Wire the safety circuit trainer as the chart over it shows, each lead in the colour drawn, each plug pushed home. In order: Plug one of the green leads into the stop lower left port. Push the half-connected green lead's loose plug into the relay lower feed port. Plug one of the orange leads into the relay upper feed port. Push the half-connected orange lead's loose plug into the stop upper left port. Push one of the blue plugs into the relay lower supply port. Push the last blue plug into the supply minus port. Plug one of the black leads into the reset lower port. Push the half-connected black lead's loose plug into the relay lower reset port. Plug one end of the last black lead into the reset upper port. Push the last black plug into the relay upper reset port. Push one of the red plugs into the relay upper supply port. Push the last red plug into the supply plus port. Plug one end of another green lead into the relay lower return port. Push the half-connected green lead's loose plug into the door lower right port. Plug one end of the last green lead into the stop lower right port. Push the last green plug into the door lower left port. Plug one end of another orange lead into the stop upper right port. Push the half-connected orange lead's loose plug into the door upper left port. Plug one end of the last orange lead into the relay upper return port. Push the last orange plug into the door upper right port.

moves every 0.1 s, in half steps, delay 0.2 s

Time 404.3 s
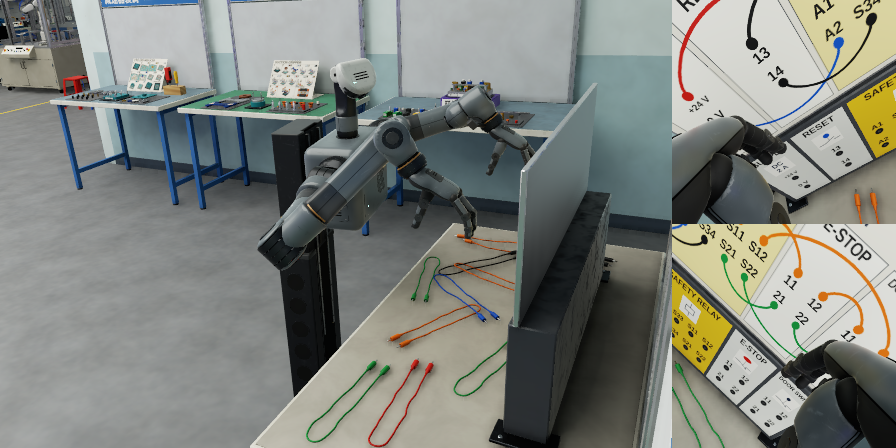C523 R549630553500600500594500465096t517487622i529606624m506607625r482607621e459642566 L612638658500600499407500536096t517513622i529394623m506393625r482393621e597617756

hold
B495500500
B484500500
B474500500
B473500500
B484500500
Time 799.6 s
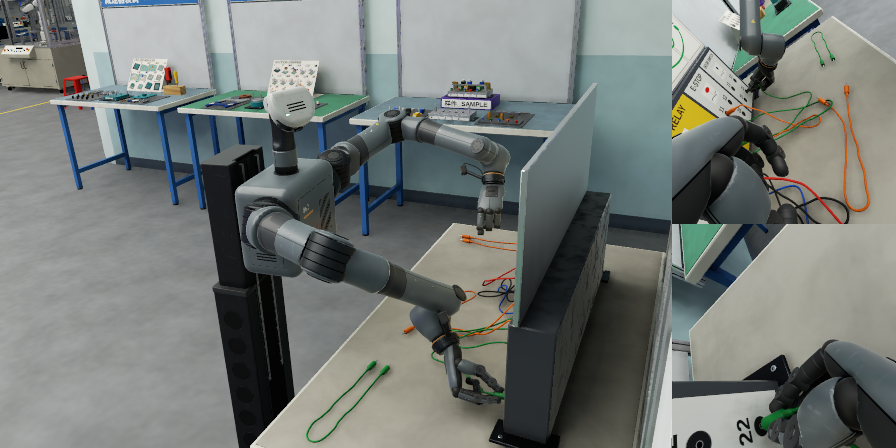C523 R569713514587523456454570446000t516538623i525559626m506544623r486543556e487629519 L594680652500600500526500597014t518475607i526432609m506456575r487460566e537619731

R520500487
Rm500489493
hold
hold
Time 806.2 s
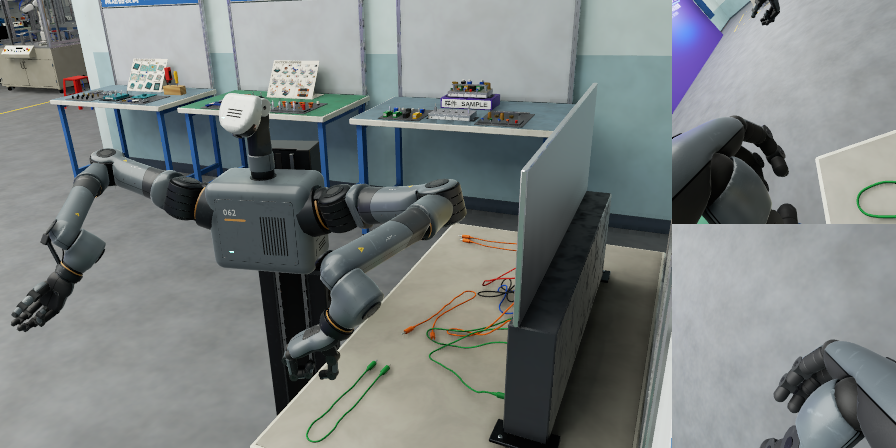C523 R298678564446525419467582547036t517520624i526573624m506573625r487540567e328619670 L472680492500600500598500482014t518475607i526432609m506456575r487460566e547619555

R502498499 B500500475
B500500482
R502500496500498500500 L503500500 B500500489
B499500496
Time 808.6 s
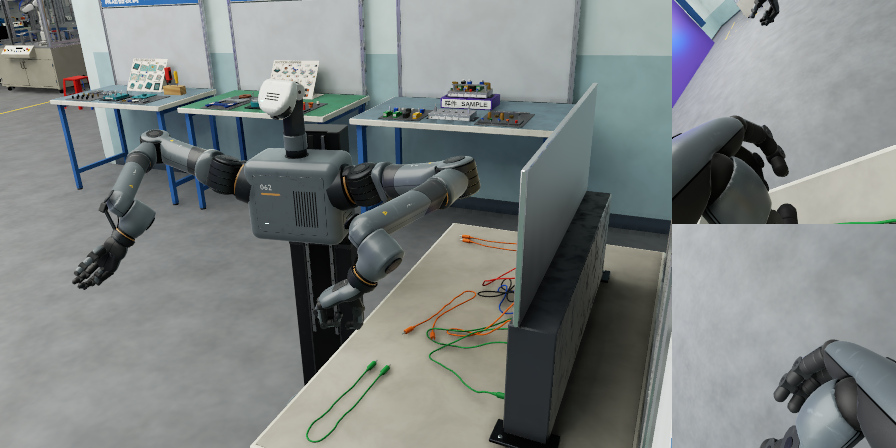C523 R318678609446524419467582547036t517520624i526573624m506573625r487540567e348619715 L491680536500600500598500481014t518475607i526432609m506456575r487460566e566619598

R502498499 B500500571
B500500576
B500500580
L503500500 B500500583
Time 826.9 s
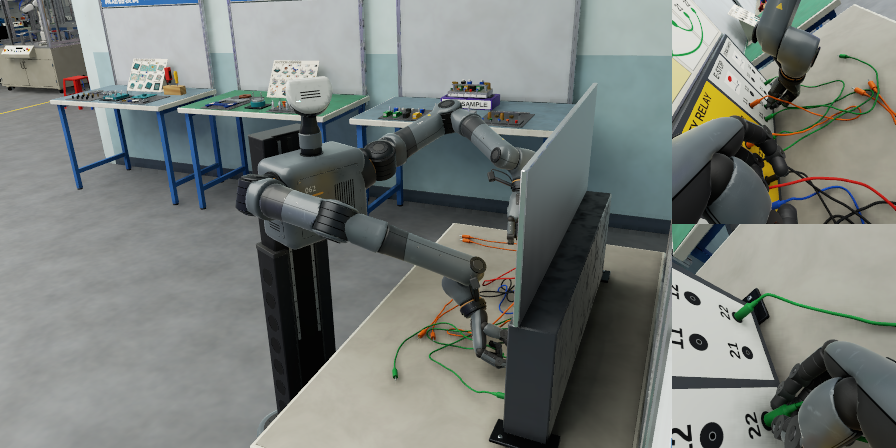C523 R588712544583532454447570452000t516543621i525563625m506550621r486543556e491637582 L610679633500600500525500597014t518475608i526432609m506457575r487460567e582615734

R491502502t500479502i501510500m500518502r500499508 L455510449500516500500
R481498508m500509501r500500507 L432510434500522500500
R467496516i500501500 L420512425500526500500
R454498526t500500501m500499500 L418514422499526498500e531516437
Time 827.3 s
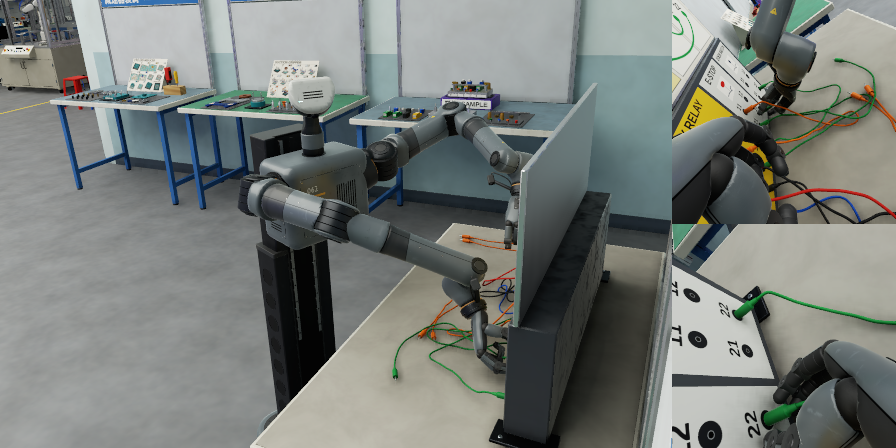C523 R588713544583532455447570451025t517528623i526570624m506568624r487540564e490635581 L607681629499600500529500596014t518475608i526432609m506457575r487460567e585616731

R443486528t500502500i500499500m500499500 L417518421499526498500e530514428
R435470531r500500498 L418520422500526500500e527518422
R424456520502506499500 L419524424498526501500e524524417
R413452503502512496500r500500498 L419526424498526501500e518528414
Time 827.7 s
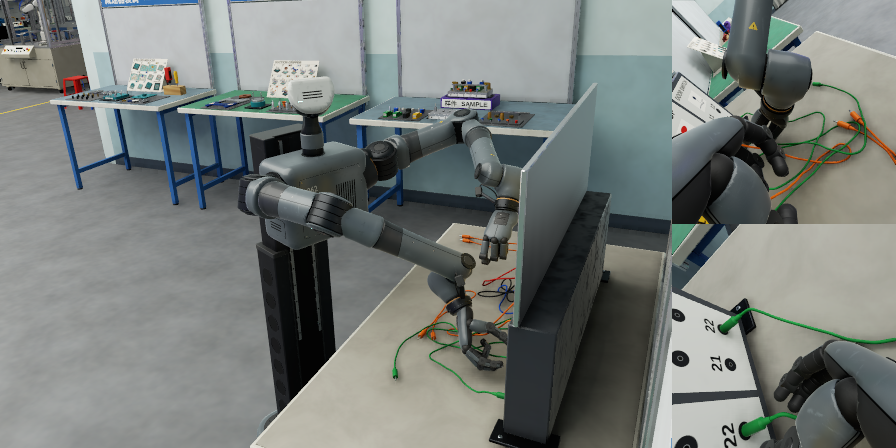C523 R579711549584531455448570451038t517519624i526573624m506573625r487541569e486629577 L588684611500600500549500587014t518475608i526432609m506457575r487460567e591619717

R405454486503516495500 L422528424499526498500e512528409
R400456480503518495500 L422530424499526498500e505530407
R399458476504518492500e427448479 L422532424498526501500e497528403
R398460474504520492500e422452483 L420534425498526501500
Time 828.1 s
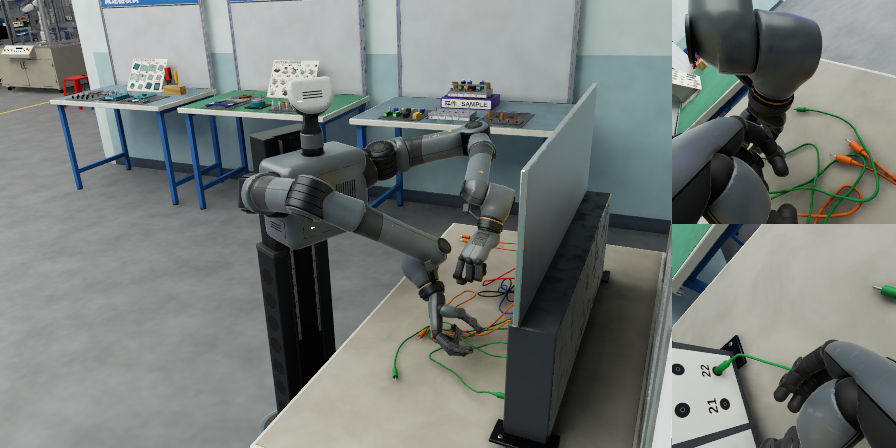C523 R560702551581530450446572456036t517521623i526573625m506573625r487541567e474616571 L570690595500600501565500576014t518475608i526432609m506457575r487460567e596625698

R396458475503520495500e416458485 L421536427499526498500
R396458475503520495500e410462490 L423538429499524498500
R396458473504520492500e407466495 L424540427497524500500
R395460474504520492500e400472500 L424542427498524501500
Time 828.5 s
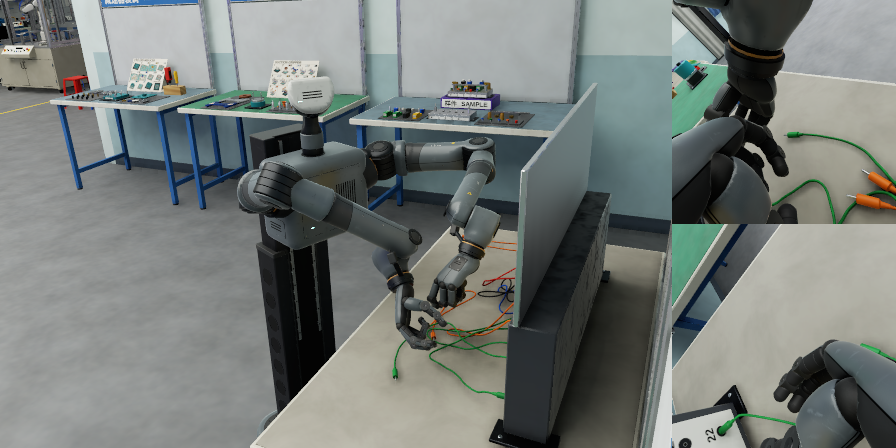C523 R538693546575527440444575465036t517521623i526573625m506573625r487541567e457606567 L553697579500600501579500561014t518475608i526432609m506457575r487460567e593632676

R396458475502520493500e394476505 L424544427500524500500
R398458474502520493500e390484513 L426546429499524498500
R409462478503518495500e397490518 L426548429497524500500
R425472483503514495500e415498519 L428548429497524500500
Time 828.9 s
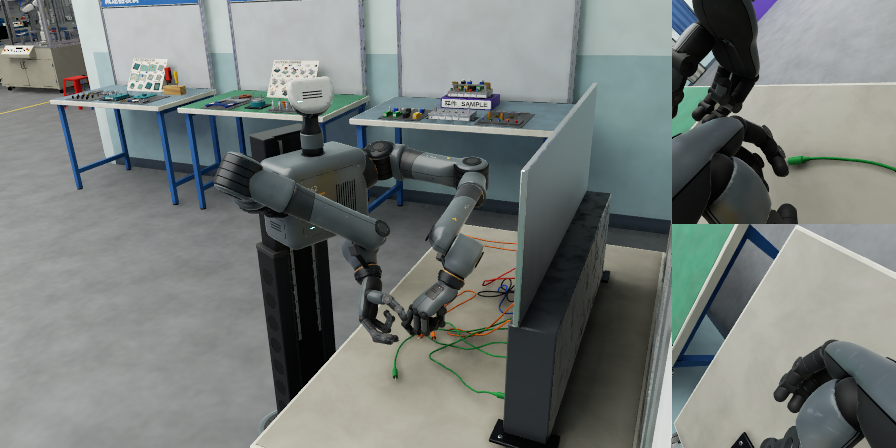C523 R519685541569525432445579474036t517521623i526573625m506573625r487541567e436599567 L539705565499600501588500548014t518475608i526432609m506457575r487460567e583640655

R454482488 L438542442499520498500
R482492494500504500500 L455532456499514498500
R497496500 L477518475497508500500
R504498502
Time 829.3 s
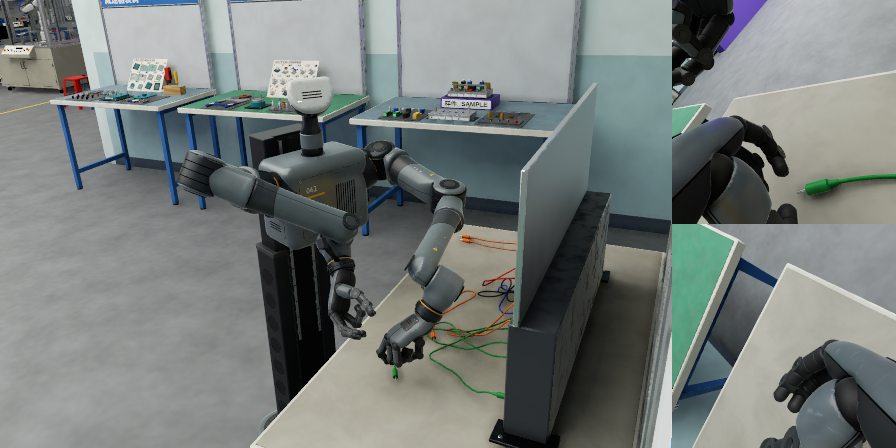C523 R501678537562524425446582482036t517521623i526573625m506573625r487541567e418598571 L523715550500600501595500531014t518475608i526432609m506457575r487460567e563648637

hold
hold
R497500500 L501522520500498500500
L501544537500496500500
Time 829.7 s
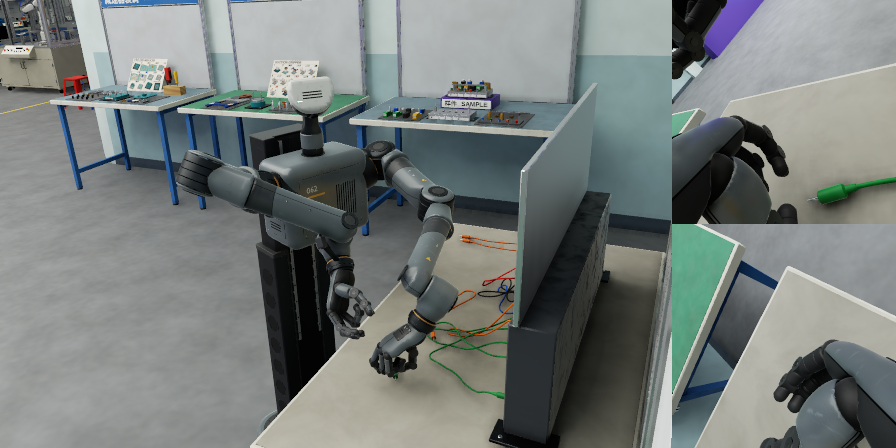C523 R500678537561525425445582482036t517521623i526573625m506573625r487541567e417598571 L518719546500600500596500526014t518475608i526432609m506457575r487460567e556650634

L502550534500496500500
L502538516
L500522503
L497508500
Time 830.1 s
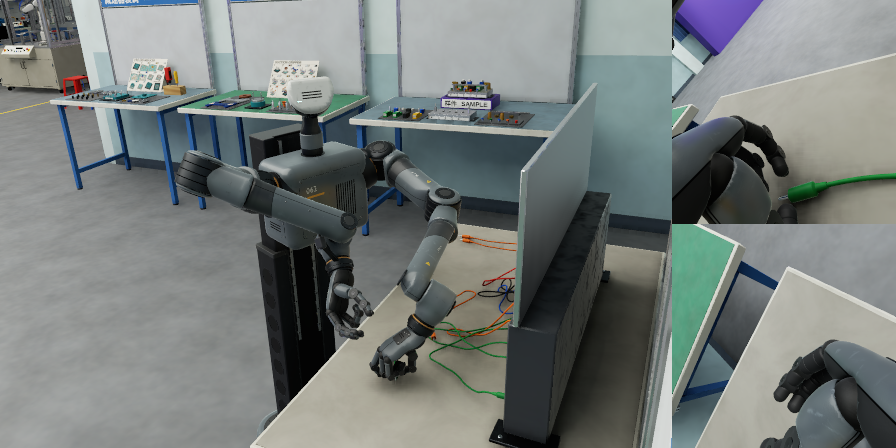C523 R500678537561524425445582482036t517521623i526573625m506573625r487541567e417598571 L519726551500600500596500529014t518475608i526432609m506457575r487460567e562654638

hold
L500506500
Lt500498500i500502501
Lt500496501i500504501
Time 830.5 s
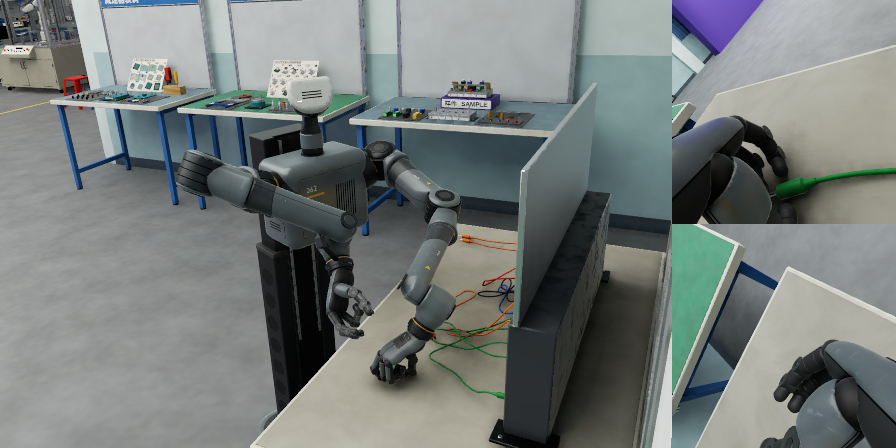C523 R500678537561524425445582482036t517521623i526573625m506573625r487541567e417598571 L519728551500600500596500529013t518475607i526433608m506457575r487460567e561655638

Lt500496500
Lt500496500i500504500
Li500505500
hold
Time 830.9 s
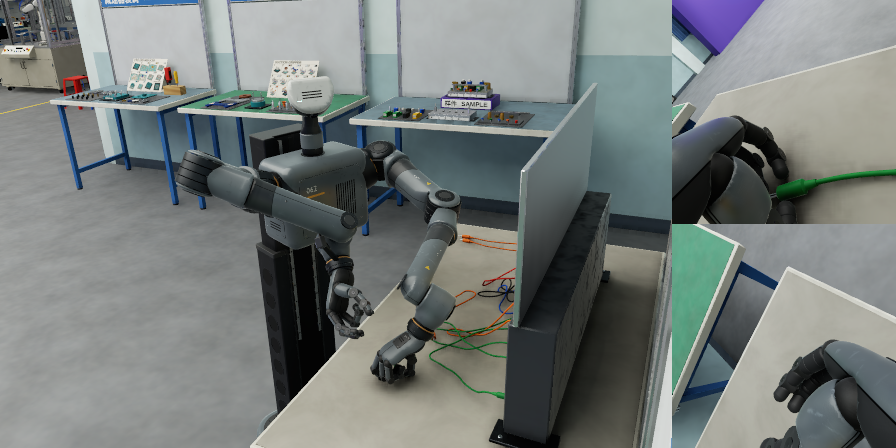C523 R500678537561524425445582482036t517521623i526573625m506573625r487541567e417598571 L518728551500600500596500529009t518472607i525436609m506457575r487460567e561655638

Lt500498501i500504501
Li500504501
Lt500498501i500504501
Lt500501500i500499500
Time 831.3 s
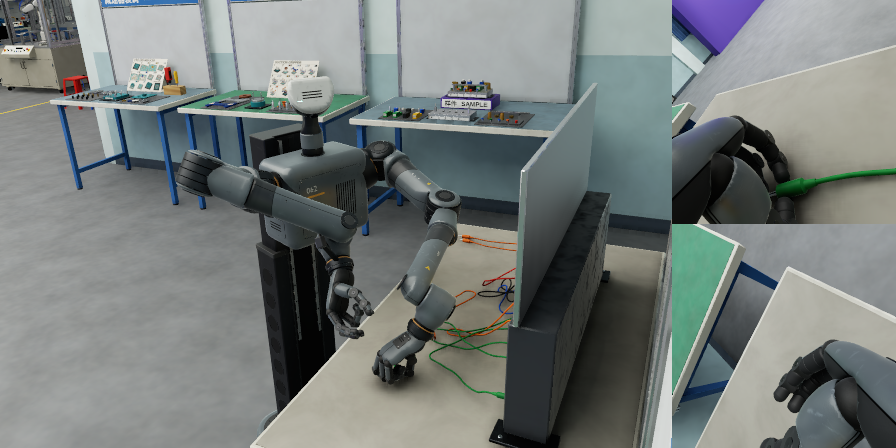C523 R500678537561524425445582482036t517521623i526573625m506573625r487541567e417598571 L519728551500600500596500529003t518469607i525441608m506457575r487460567e561655638

Lt500498498i500502498m500500499r500500499
Lt501494497i500505496m500500497r500500497
R504500502 Lt501492497i500507496
R512502516500498497500 L500494500t501493498i500506497m500500497r500500497e504488502
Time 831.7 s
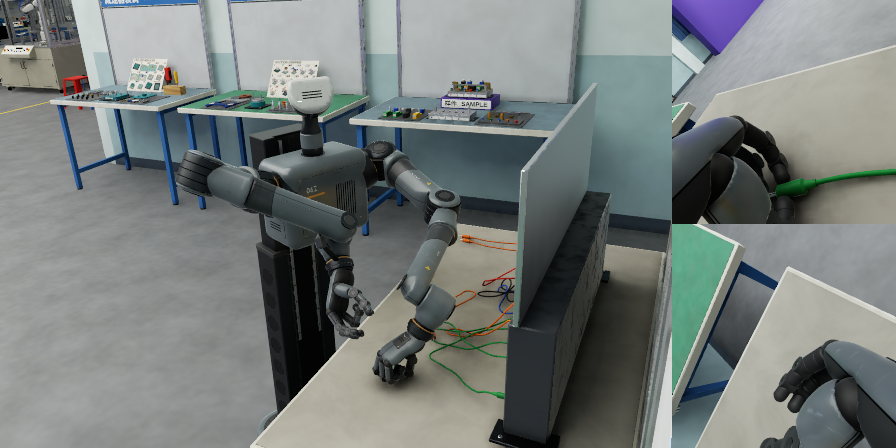C523 R500678537561524425445582482036t517521623i526573625m506573625r487541567e417598571 L519728551500600500596500529002t518468606i525443608m506456574r487459566e561655638

R526506533502494496500 L503480500500498500500t501493498i500507498m500500497r500500497
R545508556503490495500 L512460506500494500500t501493498m500500497r500500497
R557512575503486495500 L524444514501490502500t501492498i499508497m500500497r500500497
R564514584503484495500e573492493 L544432526500480503500i499508496m500500497r500500497
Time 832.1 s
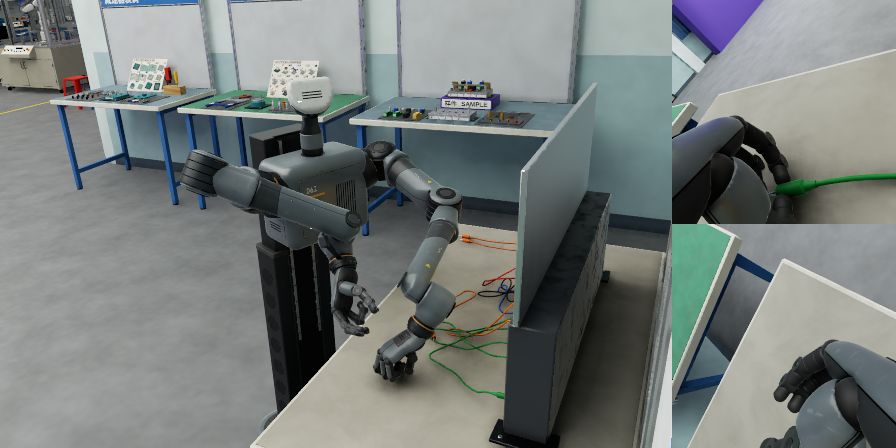C523 R504679541564524426448583482036t517521623i526573625m506573625r487541567e420598570 L519726551500600500595500530000t517467606i525444608m506456570r487459562e562653638

R564514584504484492500e579494496 L560428537499470506500e581452563
R566512583504484492500e578500499 L570430544499466511500t502491496i499509496m500500497r500499497e579452580
R563514583505484493500e580504501 L575432546497464515500e573460588
R563514583505484493500e581508505 L580438549495462519500e567472600
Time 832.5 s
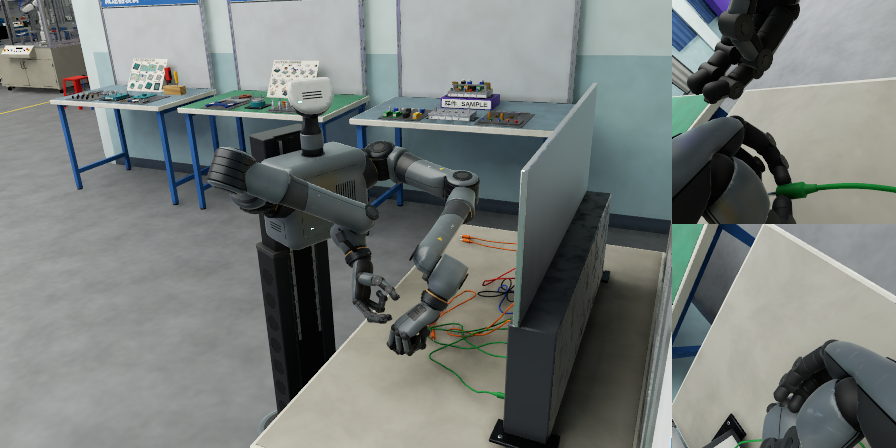C523 R518681559572522434454586478036t517521623i526573625m506573625r487541567e435597569 L529711557497600499589503546000t516467607i525445608m506456567r487459559e576645647

R563514583504484492500e580512508 L584444551493460523500t503491496m500499498r500499499e559480609
R563514583504484492500e578516512 L586452554490460529500e549490619
R564514577505484493500e574518516 L585460552485460530500e536500619
R564518551503486495500e561522513 L568474543487468526500e522506598
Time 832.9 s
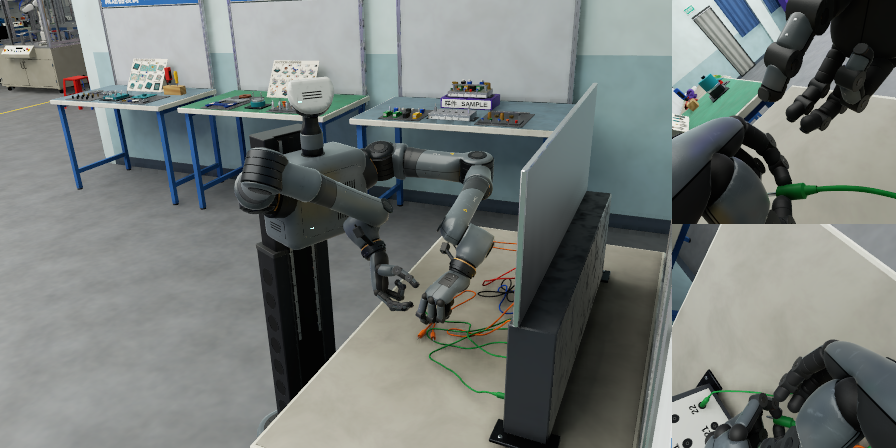C523 R530684574579520442460589476036t517521623i526573625m506573625r487541567e453599570 L544699566486599493574515566000t516467607i525445609m506456565r487458557e590638668

R560524524502490496500e550526509 L546486529489478519500e511506565
R547522498e532522505 L522496511495490509500
R532518485 L504500502
R516510488
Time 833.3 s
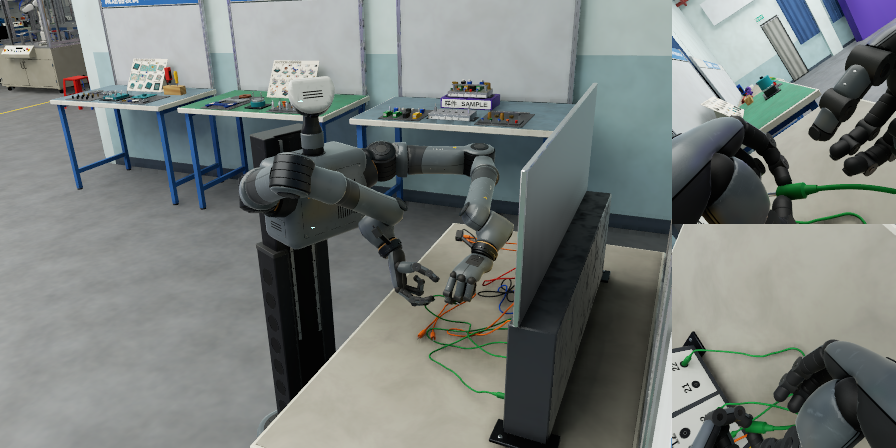C523 R544688586585518450466591474036t517521623i526573625m506573625r487541567e467603572 L558692575471593478552534579000t516467607i525445609m506455564r486458556e596638689

R505502496
hold
hold
hold
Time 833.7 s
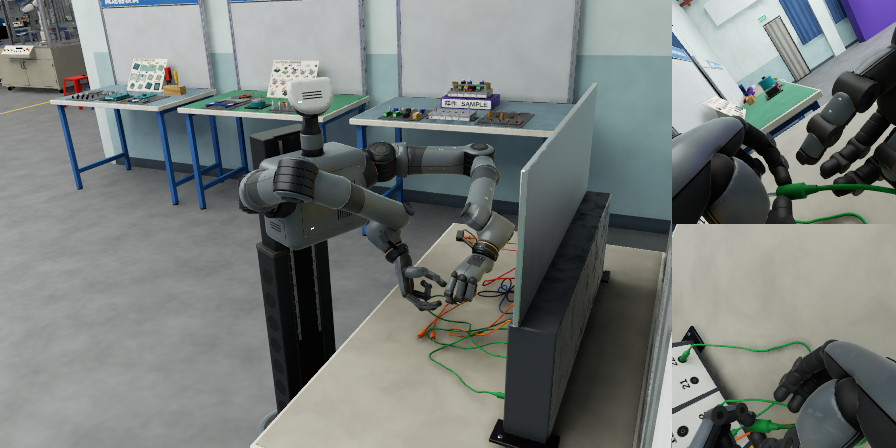C523 R549690584585518451467591474036t517521623i526573625m506573625r487541567e469606572 L559692575471593478550535579000t516467607i525445609m506455564r486458556e596638690

R502500499500502500500m500499500
R513506494498508497500t500504500i500495500m500495500
R527510489493514495500 L500500500
R533514487491518495500t500504500i500495500m500495500
